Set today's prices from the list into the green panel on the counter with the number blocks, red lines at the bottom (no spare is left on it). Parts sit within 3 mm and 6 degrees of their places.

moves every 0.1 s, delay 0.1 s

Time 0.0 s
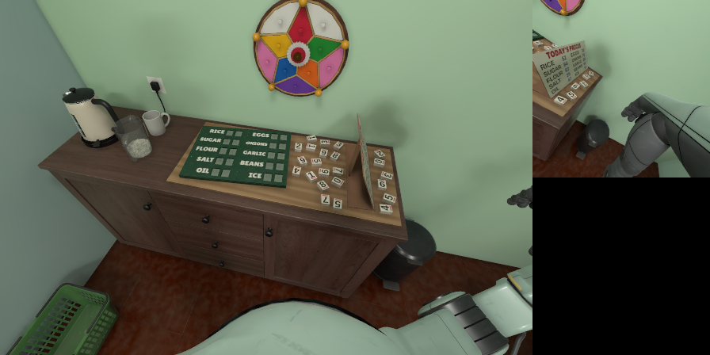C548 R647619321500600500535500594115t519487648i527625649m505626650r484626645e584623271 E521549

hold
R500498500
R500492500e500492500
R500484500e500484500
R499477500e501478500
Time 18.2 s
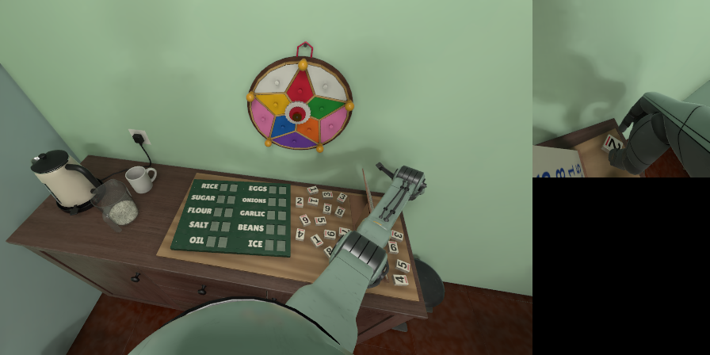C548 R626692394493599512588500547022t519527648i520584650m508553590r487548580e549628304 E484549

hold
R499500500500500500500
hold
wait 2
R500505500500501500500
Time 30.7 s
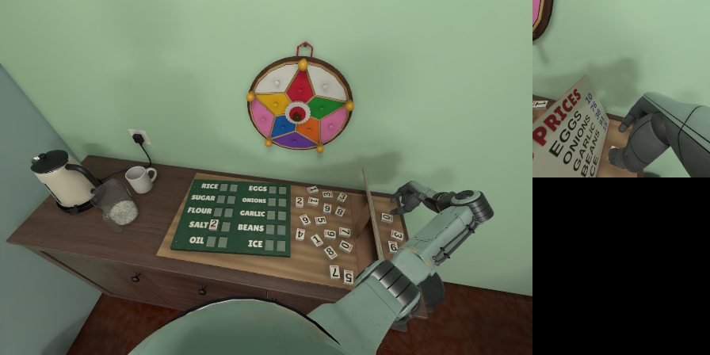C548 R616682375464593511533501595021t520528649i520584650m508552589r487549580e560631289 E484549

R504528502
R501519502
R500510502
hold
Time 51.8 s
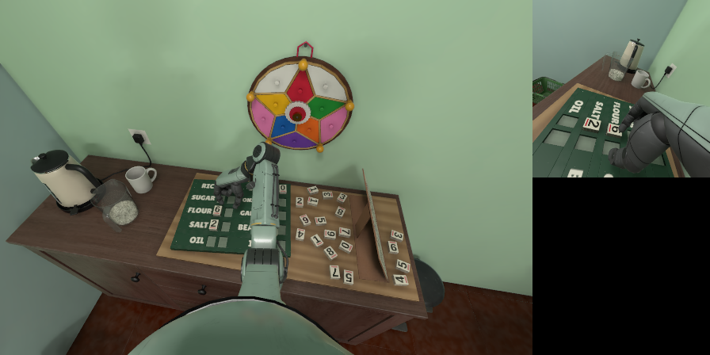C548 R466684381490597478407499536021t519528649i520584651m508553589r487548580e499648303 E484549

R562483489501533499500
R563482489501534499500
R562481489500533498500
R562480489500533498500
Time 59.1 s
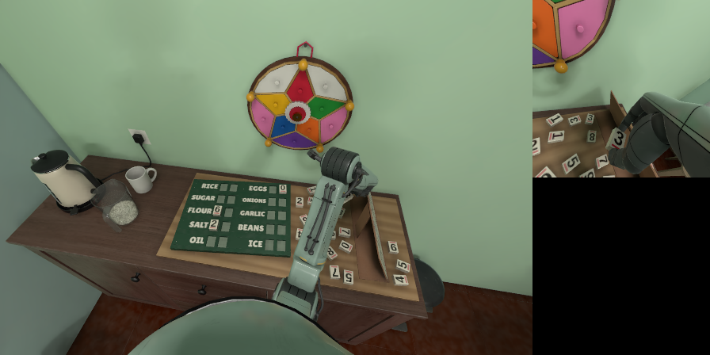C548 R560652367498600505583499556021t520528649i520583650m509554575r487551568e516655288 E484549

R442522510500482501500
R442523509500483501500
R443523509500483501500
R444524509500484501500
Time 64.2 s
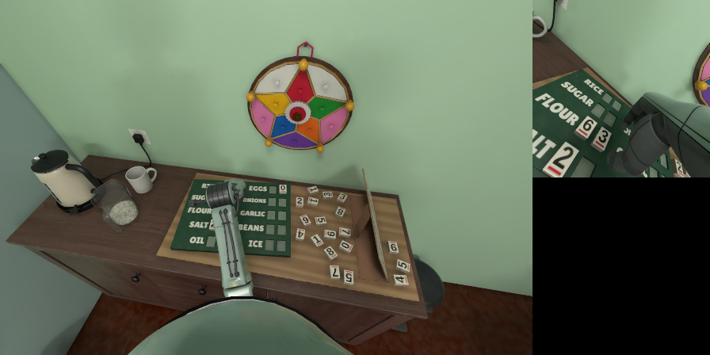C548 R469688380504600501506499600029t520523649i519590650m508553589r487549579e489663272 E484549

R556497489499499492500
R560499487500499492500
R562500488500499491500
R562501488499499490500
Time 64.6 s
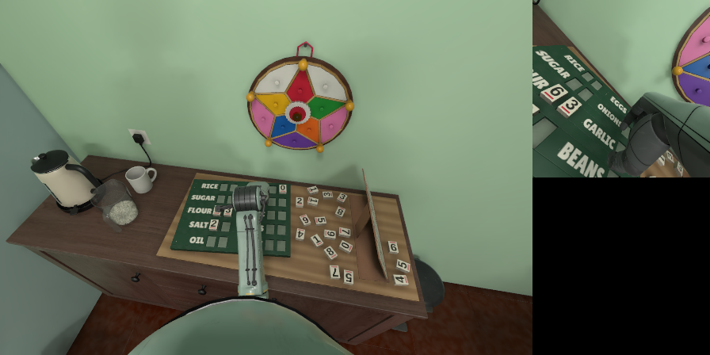C548 R495686375515599501504499600029t520523649i519590650m508553589r487549579e494665268 E484549

R562501488499499491500
R562501487499499491500
R562500487500499490500
R562500488500499490500
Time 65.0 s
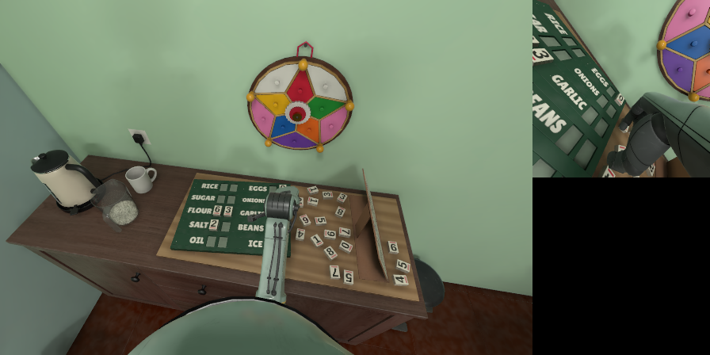C548 R523686370528596500502499600029t520523649i519590650m508553589r487549579e499666263 E484549

R562501488499499490500
R562502488499499491500
R559504488500499491500
R555506489500499491500
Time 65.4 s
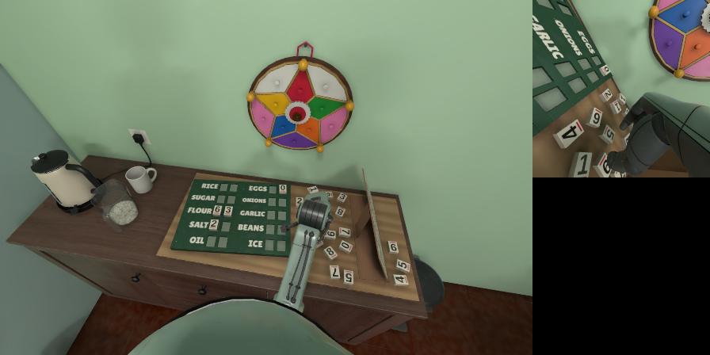C548 R551687365540592500500499600029t520523649i519590650m508553589r487549579e503666261 E484549

R546508491500499492500
R534509494500499494500
R521511496
R511510498500500498500
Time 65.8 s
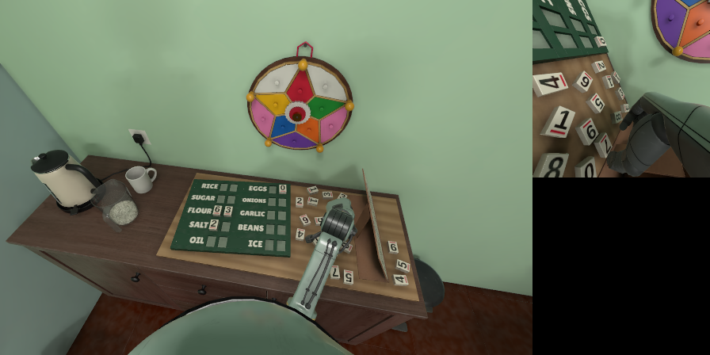C548 R569690361549587501498500600029t520523649i519590650m508553589r487549579e505666260 E484549

R504507499
R501504499
hold
hold
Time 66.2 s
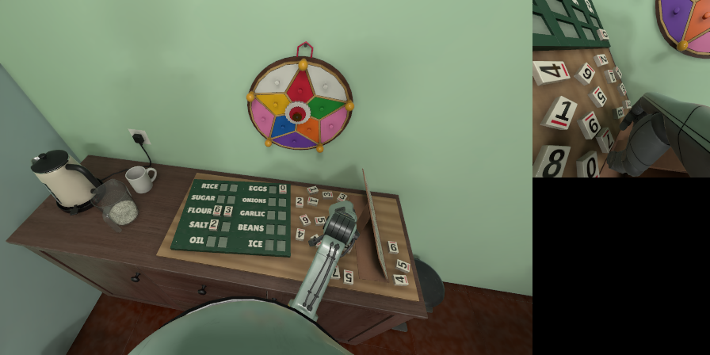C548 R572693361550587501498500600029t520523649i519590650m508553589r487549579e506666259 E484549

hold
R499502501t499503500i500496500
R499505501t500502500i501497500
R500507500t500506499i501493499m500500498r500500498
R500508500t500502500i500498500m500500501r500500501
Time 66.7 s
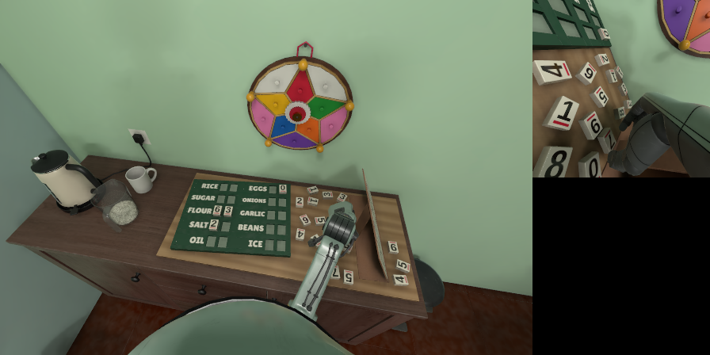C548 R571695361550587501499500600026t520525649i520587650m508553589r487549579e505666259 E484549

R500509500t500502500i500497500m500500501r500500501
R500509500t500505499i500493499m500500498r500500499
R500508500t500499500i500499500m500500501r500499500
R500507500t500499500i500502500m500500501r500500501
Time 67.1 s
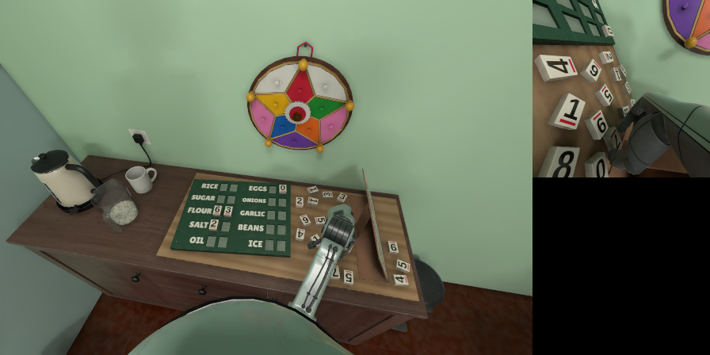C548 R571698361550587501499500600019t520529648i520581650m508552588r487549579e505666258 E484549

Ri499504501m500500502r500500501
hold
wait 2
Rt500501501i501496500
Rt500504501i501493500
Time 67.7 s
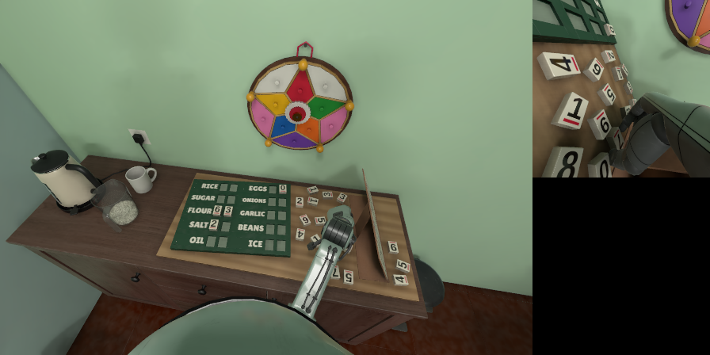C548 R571700361550587501499500600023t520527648i520585650m508552590r487548580e505666258 E484549

Rt500505500
Rt500506500i501493500
Rt500506500i501493500
Rt500502499i500496499
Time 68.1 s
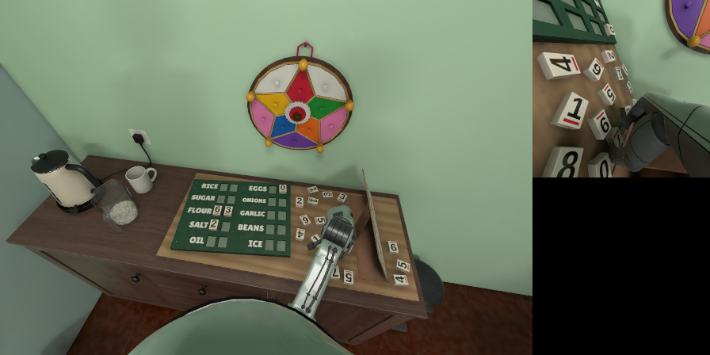C548 R571700361550587501499500600015t520531649i521578651m508552590r487548580e505666258 E484549

Rt501507498i501492497m500500498r500500498
Rt501512497i501488496m500499496r500500496
R500499500t501514497
R500493500t501514497i501488497m500500496r500500496
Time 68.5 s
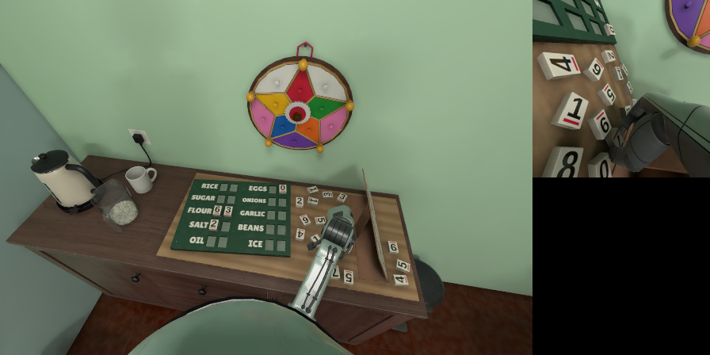C548 R571700361550587501499500600014t519531649i521576650m508552587r487548577e505666258 E484549

R499485500i502488497m500500496r500500497
R498480501500499500500m500500496r500500497
R495478502500497500500t502514497m500500496r500501497
R488480505500492500500
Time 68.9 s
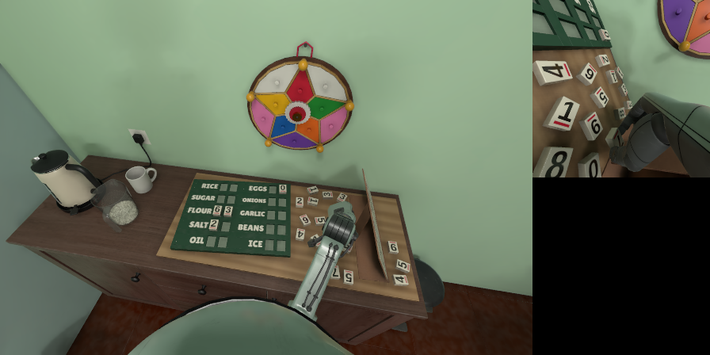C548 R571693361550587502497500600013t519532649i521576650m508552583r487549573e505666259 E484549

R481484509500486500500m500500496r500501497
R471489513500478500500
R464494516500472500500m500500497r500501497
R460497518500469500500
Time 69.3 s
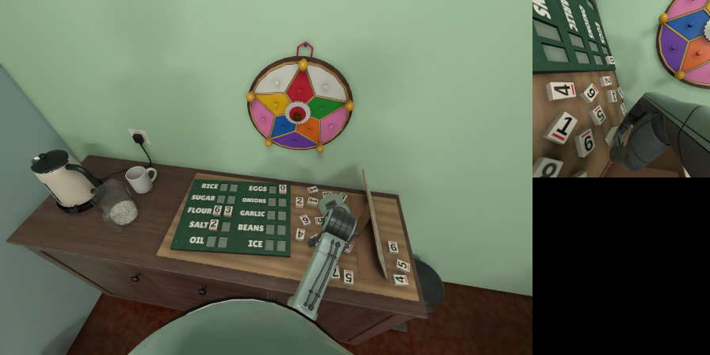C548 R560687366548586515471500596013t519532649i521576650m508552578r487550570e506666260 E484549

R458499520500468501500m500501498r500501498
R458500521500467501500
R458501521500467501500
R458501521500467501500
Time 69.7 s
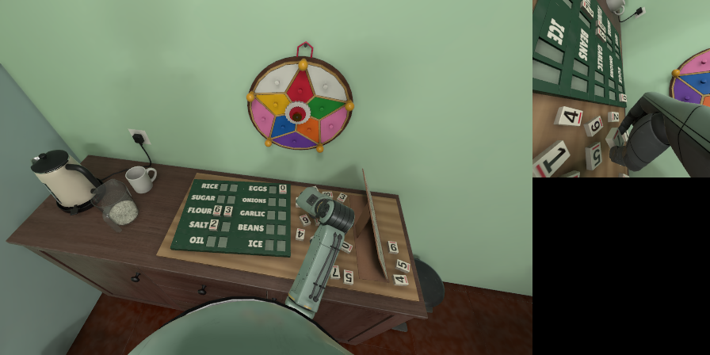C548 R541686376536586536430500571013t519532649i521576650m508553576r487551568e508665265 E484549

R458501521499466501500
R458501521499466501500
R459502521500467501500
R461504520500469501500
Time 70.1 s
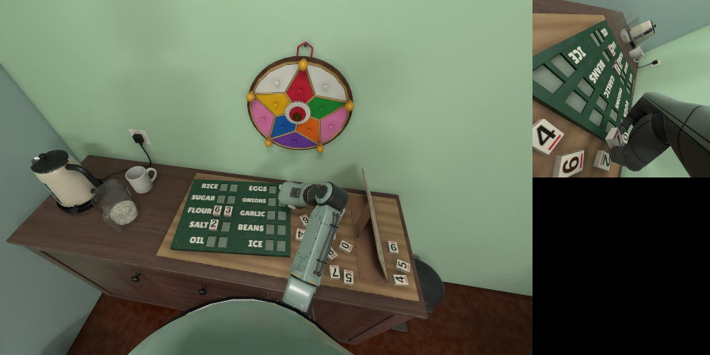C548 R522687385515586548404501528013t519532649i521576650m508553576r487551568e511661277 E484549

R465505519500473501500
R473508515499479501500
R481510511499484501500
R488509506500490501500t503514497m500501500r500501500
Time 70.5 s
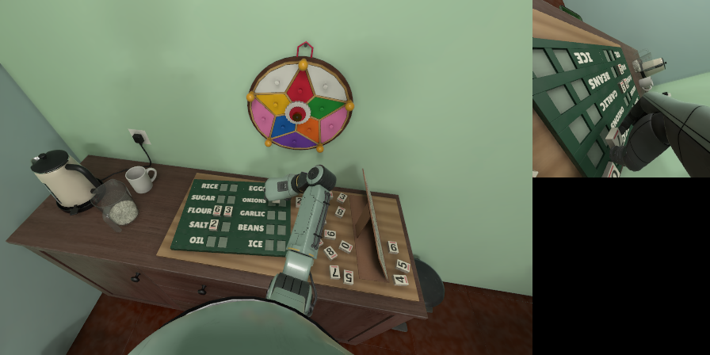C548 R507690392496587550400500491013t519532649i521576650m508553576r487551568e513655290 E484549

R494508503500495500500
R498505501
hold
hold
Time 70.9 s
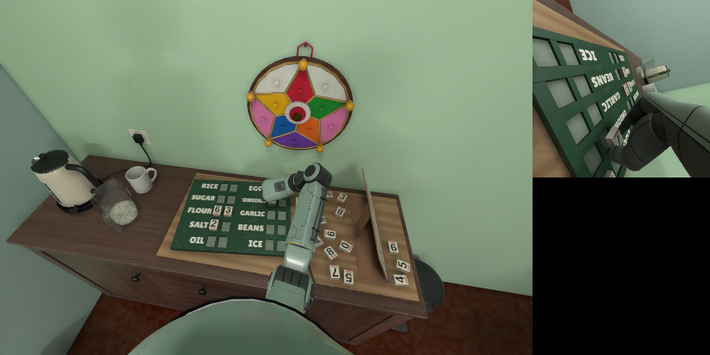C548 R505692394492587549401500484014t520532649i521576650m508554576r487552568e513653294 E484549

R500500500500503501500
R499501499500505502500
R499503499500503502500
R500504500500501501500
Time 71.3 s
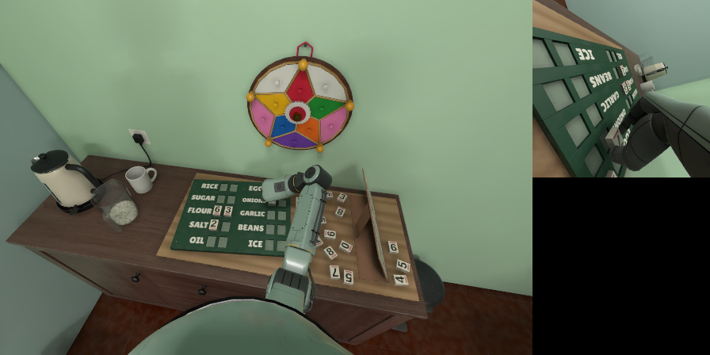C548 R505693394492587549401498488014t520532649i521576650m508554576r487552568e512653293 E484549

R500505500
R500506500
R500506500
R500504499
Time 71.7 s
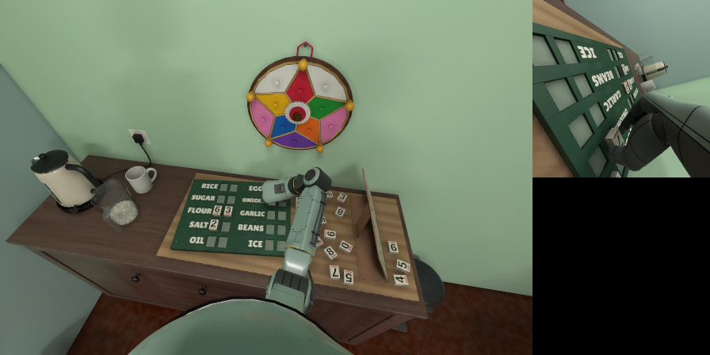C548 R505695394492587549401497489014t520532649i521576650m508554576r487552568e512654293 E484549

R500502499
R500501500
hold
hold
hold
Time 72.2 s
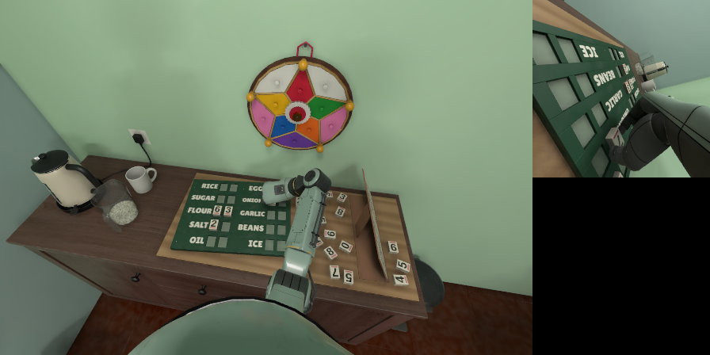C548 R505696394492587549401497489014t520532649i521576650m508554576r487552568e512654293 E484549

Rt501507499i500494499
Rt500501500i500499500
R500499500t500499500i500501500
hold
Rt500499500
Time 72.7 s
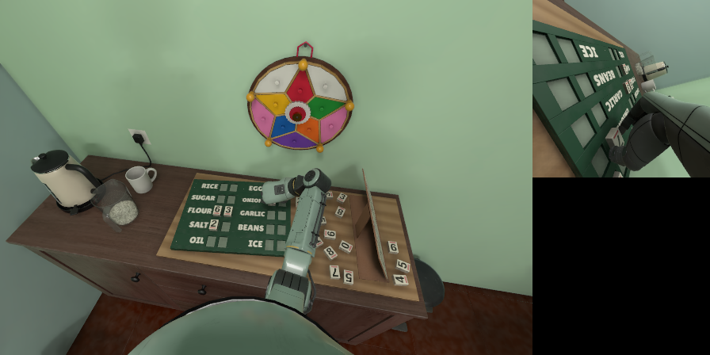C548 R505696394492587549401497489016t520531649i521578651m508554576r487552568e512654293 E484549

Rt500499500i500501500
Rt500495500i499505500m500500501r500500501
Ri499507499m500501504r500498505
Rt500497499i499505499m500500507r500497508
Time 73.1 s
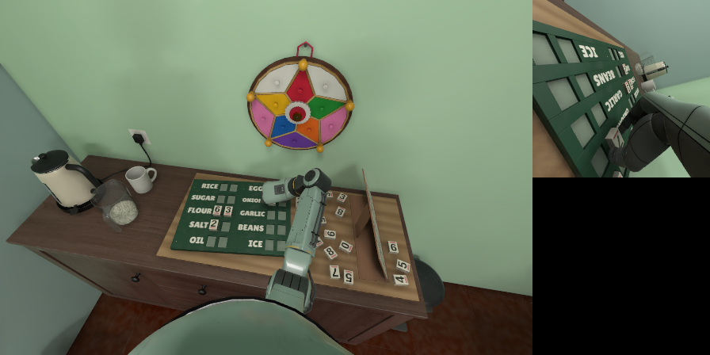C548 R505696394492587549401497489019t519529649i521580651m508554576r487552568e512654293 E484549

Rt500501500m500500507r500497508
Rt500502500m500500507r500499506
Rm500500503r500500504
R500497500m499500503r500500503
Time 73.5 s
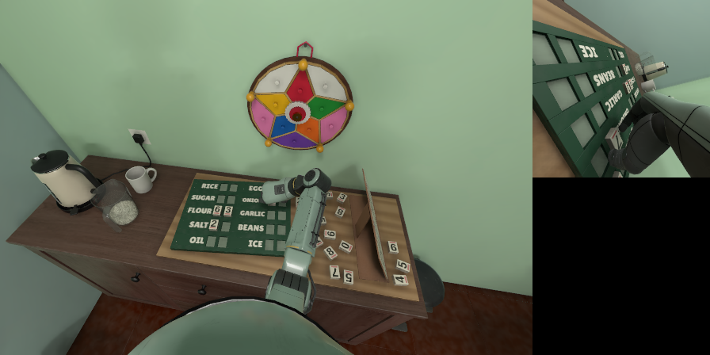C548 R505696394492587549401497489023t520527649i520585650m508554584r487548577e512654293 E484549

R500492500m499500502
R500487498
R501484496500501500500m500500502
R506485489500503500500
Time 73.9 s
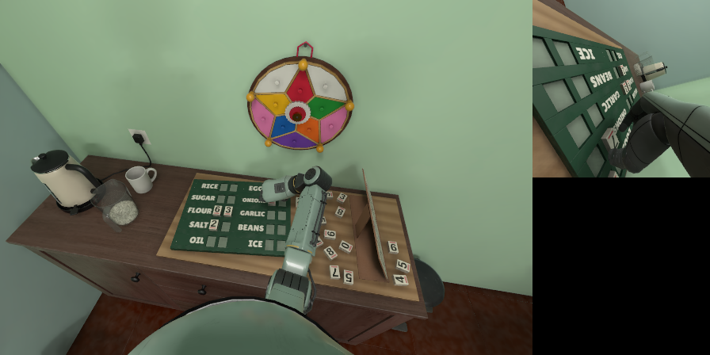C548 R505693394492587549401497489023t520528649i520585650m508554587r487548580e512654293 E484549

R511488479500506500500m500499502
R518491467500509500500
R523494456499511500500
R527497450499514500500
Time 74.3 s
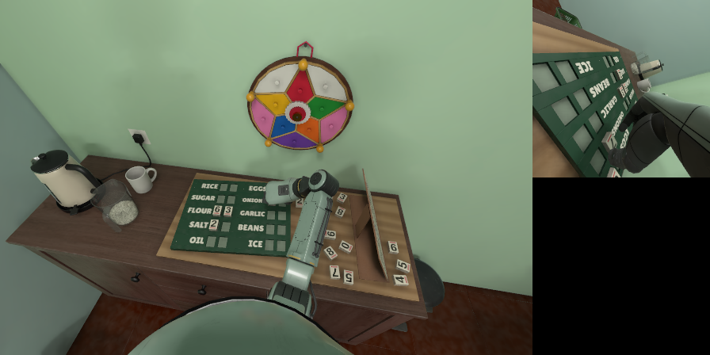C548 R510687384497587550400498498022t520528649i520585650m508553589r487548580e512658284 E484549

R530500446499515500500
R531501445498515500500
R532501446498516500500
R533501446498516500500
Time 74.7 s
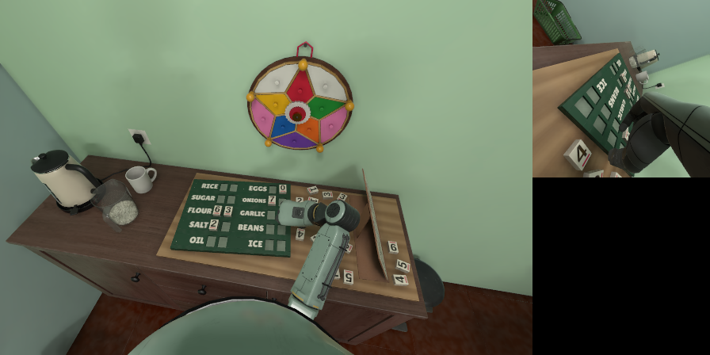C548 R523686362507587548402497519022t520528649i520585650m508552589r487548580e508665264 E484549

R534501447497516500500
R535500448497517501500
R537500449496517501500
R538501450496517501500
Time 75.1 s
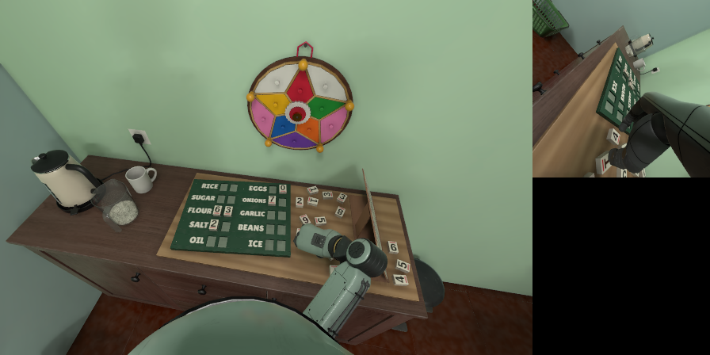C548 R538686338517588543410497543022t520528649i520585650m508552589r487548580e502668249 E484549

R539501451496518501500
R542501452495518501500
R544501453494519502500
R546500457494520503500
